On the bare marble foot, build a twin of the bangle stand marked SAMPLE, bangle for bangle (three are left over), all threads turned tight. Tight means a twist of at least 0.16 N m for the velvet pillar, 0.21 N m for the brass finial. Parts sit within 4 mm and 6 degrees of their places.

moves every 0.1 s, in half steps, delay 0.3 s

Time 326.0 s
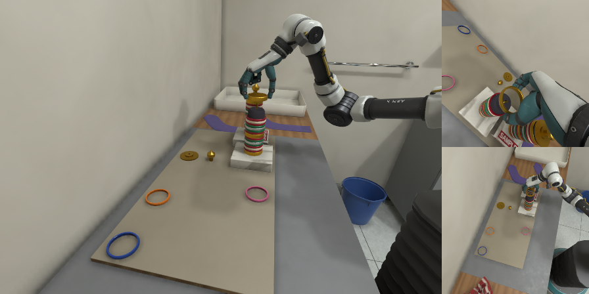C527 R532545432500600501400500498064t515506624i524585625m506585625r490542559l479541553e608556436

hold
hold
hold
hold
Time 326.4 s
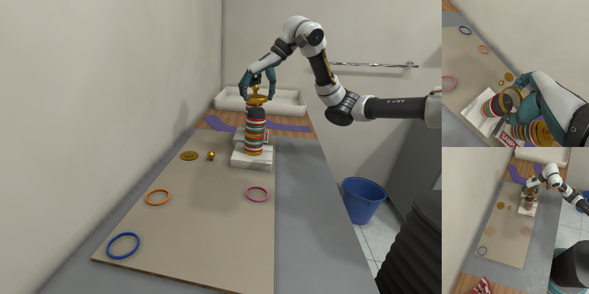C527 R532546432500600500400500498064t514506624i524585625m506585625r490542559l478541554e610556437

R502514498
R504530498
R504542498
R504540498
R502540496
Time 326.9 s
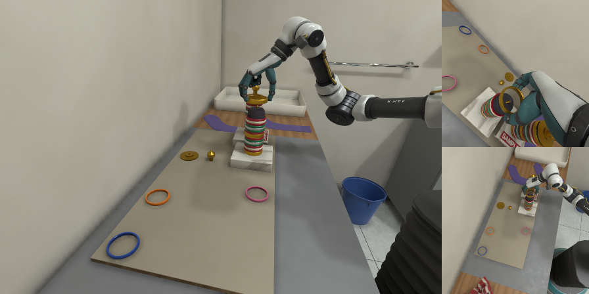C527 R532547432500600500400500498064t514506624i524585625m506585625r490542559l478541554e611556438

R502536498t501505500i500497500
R500522498t500502500i500499500m500499500
Rt500499500i500501500m500501500
Rt500497500i500504500m500504500
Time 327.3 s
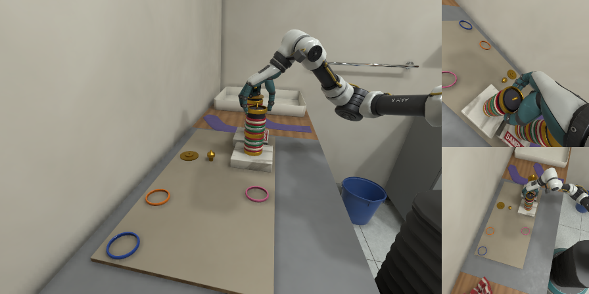C527 R533556432500600500400500498064t514506624i524585625m506585625r490542559l478541554e621554443

Rt500495500i500505500m500506500
Rt500495500i500506500m500506500r500499503l500499502
Rt500497500r500499505l501499504
Rt501500500
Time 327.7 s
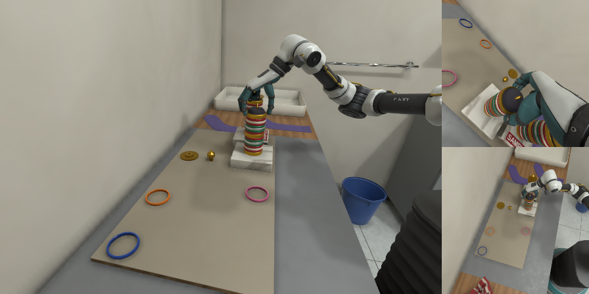C527 R532558432500600500400500498068t514504624i524588625m506587626r490542559l478541554e624552444

Rr500499503l501499503
Rr500500502l500500502
Rr500500502
Rr500500501l500500501
